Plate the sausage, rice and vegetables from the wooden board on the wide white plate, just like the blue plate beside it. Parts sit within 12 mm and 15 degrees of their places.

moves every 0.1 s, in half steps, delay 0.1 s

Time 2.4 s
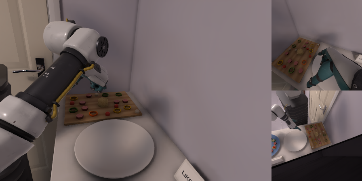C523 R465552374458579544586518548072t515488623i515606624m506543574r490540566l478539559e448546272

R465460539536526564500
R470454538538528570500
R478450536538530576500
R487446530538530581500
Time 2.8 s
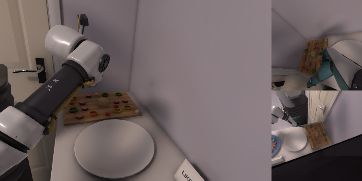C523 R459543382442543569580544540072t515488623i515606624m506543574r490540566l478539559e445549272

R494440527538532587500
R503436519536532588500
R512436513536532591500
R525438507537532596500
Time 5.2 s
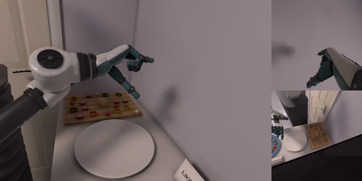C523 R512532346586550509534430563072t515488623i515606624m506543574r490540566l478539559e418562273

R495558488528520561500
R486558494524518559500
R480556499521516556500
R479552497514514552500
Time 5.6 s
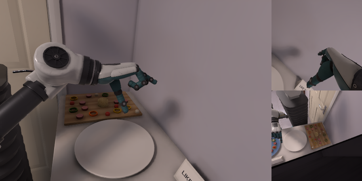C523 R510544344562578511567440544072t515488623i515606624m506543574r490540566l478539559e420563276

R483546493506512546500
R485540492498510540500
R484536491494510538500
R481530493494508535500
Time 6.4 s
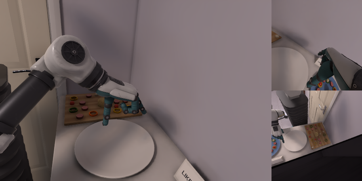C523 R501560340517598506593482533072t515488623i515606624m506543574r490540566l478539559e427561277

R482512495493504519500
R485508495493502517500
R486506496496502514500
R489504497497502511500
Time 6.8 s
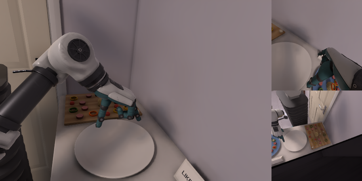C523 R498563338505600502595495532072t515488623i515606624m506543574r490540566l478539559e430561279

R492502500497502508500
R493500501
hold
R497498503
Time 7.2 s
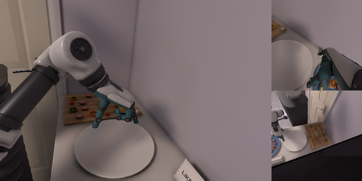C523 R496563337500600500595500531072t515488623i515606624m506543574r490540566l478539559e431560278

hold
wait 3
R498496507
hold
hold
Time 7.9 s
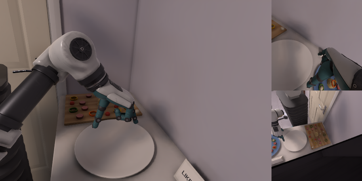C523 R496563337500600500595500531072t515488623i515606624m506543574r490540566l478539559e431560278

hold
B500500501
B499502510
B497505526
R497496505 B495508543
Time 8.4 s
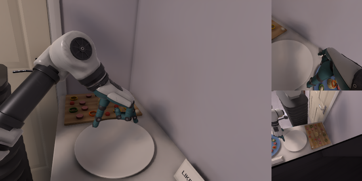C523 R496563338500600500595500532072t515488623i515606624m506543574r490540566l478539559e431561280

B493511556
B492513566
B491514571
B491513570
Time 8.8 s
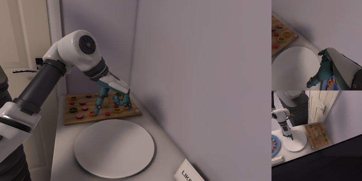C523 R491563359500600500589500546072t515488623i515606624m506543574r490540566l478539559e435561292

B492512565
B493510556
B495508540
B497505523
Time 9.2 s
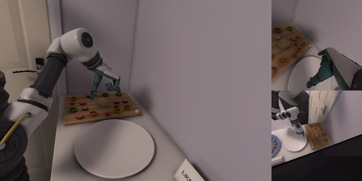C523 R480563383500600500579500561072t515488623i515606624m506543574r490540566l478539559e438561306

hold
hold
hold
hold
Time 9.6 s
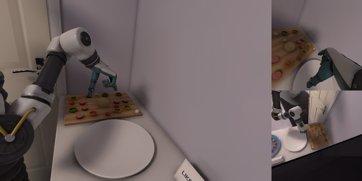C523 R477563388500600500576500565072t515488623i515606624m506543574r490540566l478539559e438561309

hold
hold
R497508503500498500500t500510502i500490502
R501522507500496500500t500512502i500489502
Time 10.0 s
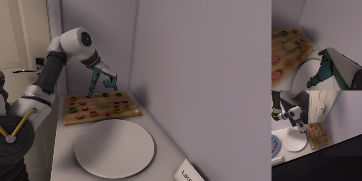C523 R477563388500600500576500565072t515488623i515606624m506543574r490540566l478539559e438561310

R510546526500492500500t500514501i500486501
R517560552500490500500t500510500i500489500
R526554584500486500500t500508499i500490499
R532536605500484500500t500509499i500490499
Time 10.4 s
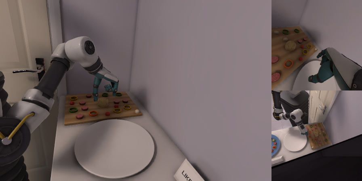C523 R479571392500600500573500568047t515504625i515589626m506543574r490540566l478539559e433564313

R539514618500484500500t500510500i500495500
R540506620499484499500t500504500i500495500
R541498619500484497500t500503500
R540498617501484499500t500501500
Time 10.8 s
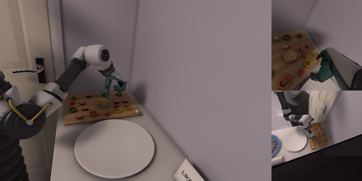C523 R486576413499600500566501575033t515514624i515580625m506543574r490540566l478539559e429566338

R539504616501484499500t501511499i501489499m500500498r500500498l501500499
R538516611501484499500t500503500i500496500m500501500r500500499l501500500
R533538597501486499500t499499500i499503500m500500501
R527554578501488499500i499506501r500500501
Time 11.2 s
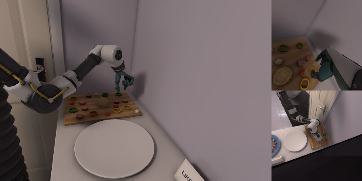C523 R493578435499600499557501582022t516520624i516571625m506544573r490540565l479539559e432558359

R516558548501490499500t500498500
R507548523501492499500t500499500
R503530506
R500516500
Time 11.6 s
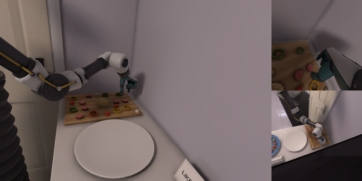C523 R497588446499600499551501586029t515516624i515577626m506543574r490540566l479539559e433553367

R499504499501500499500
R499502499
R499500499
hold
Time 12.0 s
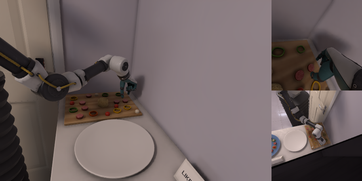C523 R498591447500600500550500587029t515516624i515577626m506543574r490540566l479539559e433553367

hold
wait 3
R497496497
R496494496
hold
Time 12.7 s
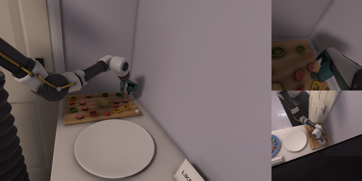C523 R498591446500600500550500586029t515516624i515577626m506543574r490540566l479539559e433553367

hold
hold
R497498500
R500500500
R501502499
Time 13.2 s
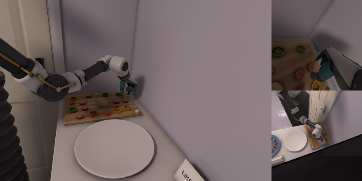C523 R498591446500600500550500586029t515516624i515577626m506543574r490540566l479539559e433553366

R501506499
R499508499
R497510500
R497508500
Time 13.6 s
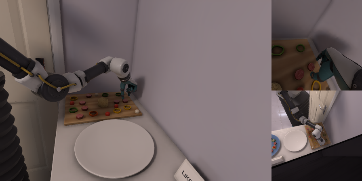C523 R498593446500600500550500586029t515516624i515577626m506543574r490540566l479539559e434553366

R497510500
R497510500
R497510500
R497508500
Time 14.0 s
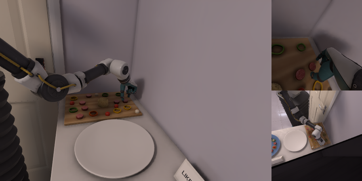C523 R498596446500600500550500586029t515516624i515577626m506543574r490540566l479539559e433553366

R496508498
R496510498
R499510499
R499508499
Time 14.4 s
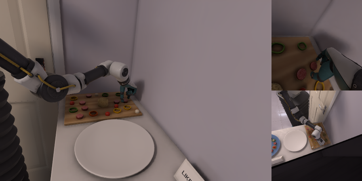C523 R498598446500600500550500586029t515516624i515577626m506543574r490540566l479539559e433554366

R497508500
R497508500
R497510500
R497496500
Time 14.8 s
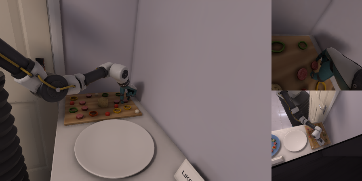C523 R498600446500600500550500586029t515516624i515577626m506543574r490540566l479539559e433554366

Ri500501500
hold
R499496499
hold
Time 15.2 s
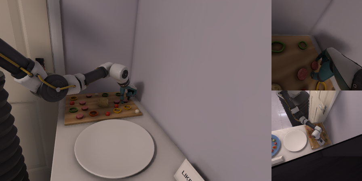C523 R498600446500600500550500586029t515516624i515577626m506543574r490540566l479539559e433554366

hold
R496494498t500503500i500498500
R494492500t500505500i500495500m500500499r500500499l500500499
Rt500506499i500494499m500500497r500500497l500500497
R494494500t500504500i500495500m500501500r499500500l500500501
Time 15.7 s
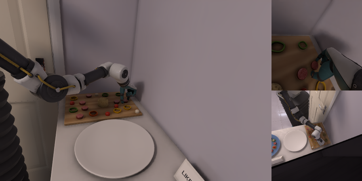C523 R498600446500600500550500586024t515519624i515574626m506543574r490540565l479539559e433554366

Rt500503500i500495500m500500501r500500501
Rt500503500m500500502l500500502
Rt500503500i500495500
Rt500503500i500495500
Rt500501500i500498500
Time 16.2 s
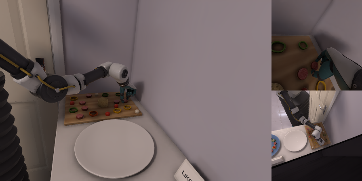C523 R498599446500600500550500586017t515524624i515568626m506543574r490540566l479539560e433554366

R497490500t500505499i500495498m500500498r500500498l500500498
R497482500m500500497r500500497
R499462487t500507499i500494499m500500497l501500497
R503442465i501494499m500500497r500500497
R508436434500502500500m500500497r500500497l501500498
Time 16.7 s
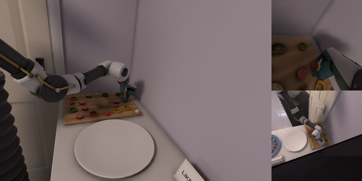C523 R498597446500600500550500586016t515524624i515567625m506544571r490540563l479539558e433554366

R512450406m500500497l500500498
R515472388500502500500
R518488379m500501498r499501499l500501498
R518494376500502500500
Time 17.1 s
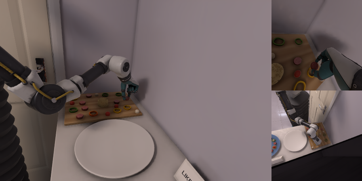C523 R500588430500600500551500586015t515525624i515567625m506544568r491540561l479539555e437559352

R520496378
R518496379499502501500r500501499
R517496381499502501500
R515502379
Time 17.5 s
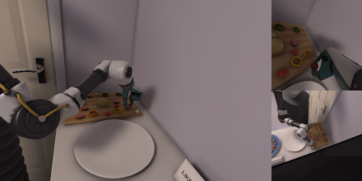C523 R504587407500600500552500585016t515525624i515567625m506545567r490541560l479540554e445559324

R517510381500502500500
R514524396
R510542421
R505552455
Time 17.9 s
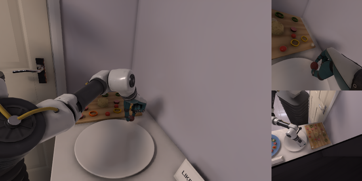C523 R508590384500600500553500585016t515525624i515567625m506545567r490541559l479540554e454542294

R503548479
R500534497
R499522501
R499514501t500503500i500497500
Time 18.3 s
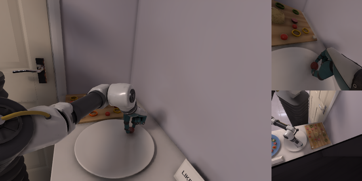C523 R508599378500600500553500585016t515525624i515567625m506545567r490541559l479540554e453541290

R500506500t499500500i500499500
Rt500498500i500502500
R499498501t500496500i500504500
Rt500496500i500505500
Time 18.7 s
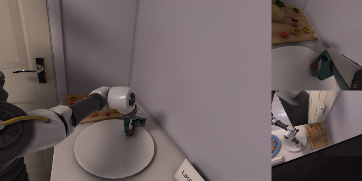C523 R509601378500600500553500585018t514523625i515568626m506545567r490541559l479540554e451543291

Rm500500502r500500502l500500502
Ri500502500m500499505l500498503
Rt501499500i500501500m500499505
Ri500501500m500500504r500500502l501499503
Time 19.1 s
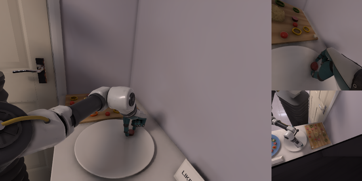C523 R509601378500600500553500585023t514520625i515573626m506544569r490541561l478540555e451544291

R499498501
R500498503m500500502r500500502
Rr500500502l500500501
Rr500500502l500500501
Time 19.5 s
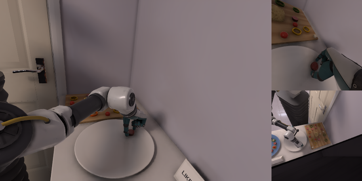C523 R509601378500600500553500585024t515519625i515574626m506544573r490541563l479539558e451544291

Rr500500502
hold
Rr500499501
R499488501
R498474504
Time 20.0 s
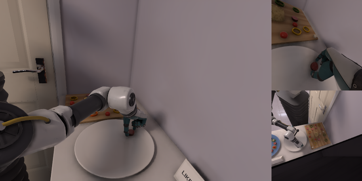C523 R509601378500600500553500585024t515519625i515574626m506543574r490540566l479539559e451544292

R495446510500506500500
R489422521500514500500t500502500i500498500
R479416543500520500500t500506499i500494499m500500499r500500499l500501499
R471428564500522500500t500501500i500499500m500500501r500500501l500500501
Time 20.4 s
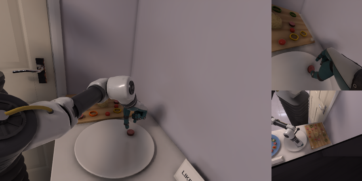C523 R508591381500600500558500581023t515520625i515573626m506543574r490540566l479539559e454539290

R463450581500522500500m500500501r500500501l500500501
R461468588500520500500
R456482595500522500500
R456492598500522500500
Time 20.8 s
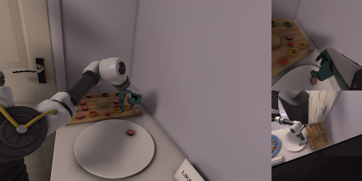C523 R501582395500600501569500572022t515521624i515573626m506543574r490540566l478539560e448554307

R453496601499524501500
R450498603497524500500
R449498602499524499500
R454500595499522499500
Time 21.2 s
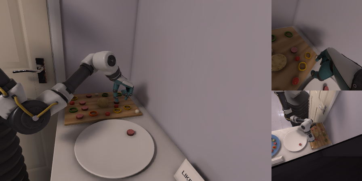C523 R493582415499600500580501560022t515521624i515573626m506543574r490540567l478539560e431565339

R465504574501516499500
R476506551500512500500
R486508526
R491504511500504500500
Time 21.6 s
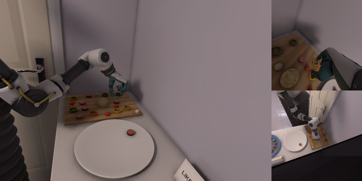C523 R487583428499600500586501552022t515521624i515573626m506543574r490540567l478539560e419564357

R494504503
R497500500501502499500
R497500500
hold
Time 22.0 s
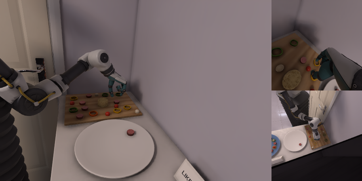C523 R486584429500600500586500550022t515521624i515573626m506543574r490540567l478539560e418563359

hold
R497496500
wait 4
R496494498
hold
hold
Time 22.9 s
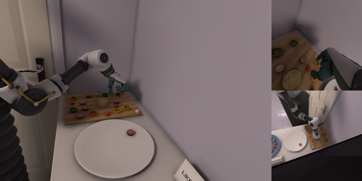C523 R486584429500600500586500550022t515521624i515573626m506543574r490540567l478539560e417563359

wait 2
B500500499
B500499498
hold
R499498499
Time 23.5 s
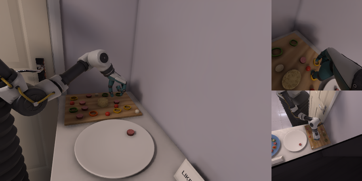C523 R486584429500600500587500550022t515521624i515573626m506543574r490540567l478539560e417563359

hold
hold
hold
R499514499
R497534497
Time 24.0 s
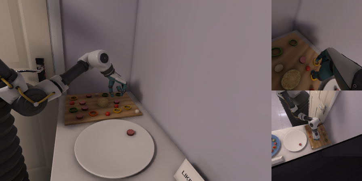C523 R487584429500600500587500550022t515521624i515573626m506543574r490540567l478539560e418564359

R499552496
R497556497t500501500i500499500
R499552499t500505499i500495499m500500499r500500498l500500499
R496546498t500505500i500495500m499500500r500500499l501500500
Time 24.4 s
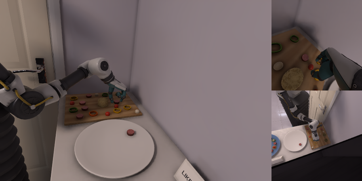C523 R487594428500600500587500550021t515522624i515572626m506543574r490540566l478539560e417565356

R497530500t500504500i500495500m499500500
R497512500t500503500i500496500r500500501
Rt500504500i500495500
Rt500504500i500495500m501500500
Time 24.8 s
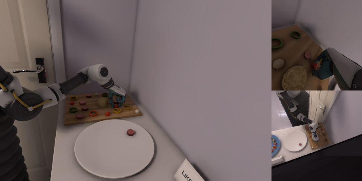C523 R487600428500600500587500550013t515527624i516566625m506543574r490540566l479539560e416566355

Rt500504500i500495500
Rt500501500i500498500
Rt500504499i500495499m500500498r500500498l500501498
R497492500i500495498m500500497r500500497l500500497
R497482500t500507498i501493498m500500497r500500497
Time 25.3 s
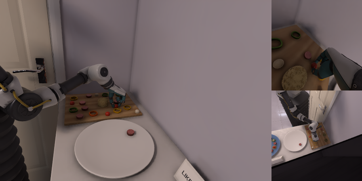C523 R487600428500600500587500550009t515529625i515563626m507543573r490540566l479539559e416566355

R501462489m500500497r500500497l500500498
R506440468m500500497r500500497l500501498
R514436437m500500497l500501498
R521450406r500501498l500501498
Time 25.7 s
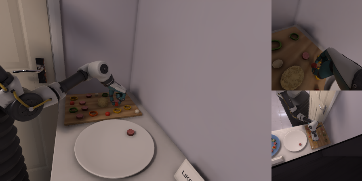C523 R487594426500600500587500550008t515530624i515563625m507544569r490540562l479540556e417566353

R525472387m500501498
R528486381
R528496381
R528504381
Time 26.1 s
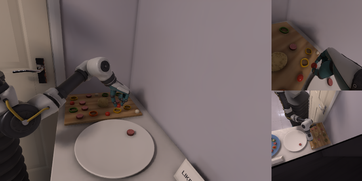C523 R492588406500600501587500550008t515530624i515563625m507544567r490541560l479540554e425568334

R523520394
R519540413
R512552444r499501499
R506552473
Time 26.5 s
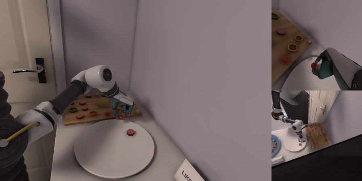C523 R497592386500600500586500550008t515530624i515563625m507545567r490541560l479540554e436561306

R500540494
R497526503
R497514503t500503499i500497499
R499508501t499500500i500499500
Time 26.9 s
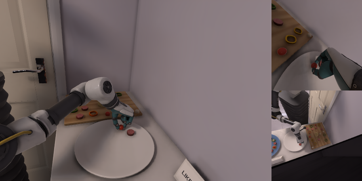C523 R498600382500600500586500550008t515530624i515563625m507545567r490542559l478541554e434561302

R500504500t500498500i500502500
Rt500496500i500504500
Rt501494500i500507500m500500502r500500502l500500501
Rt501496500m500498504r500500503l500500502
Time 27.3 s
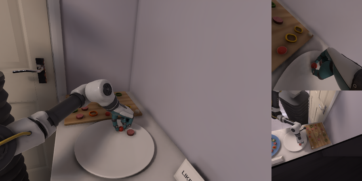C523 R498602382500600500587500550013t515527624i515566625m507545567r490542559l478541554e433561302

Rt500498500i500503500m500499505r500501503l500500503
Rm499500505r500500502
Rm500500502r500500502l500500502
R500498503m500500502r500500502
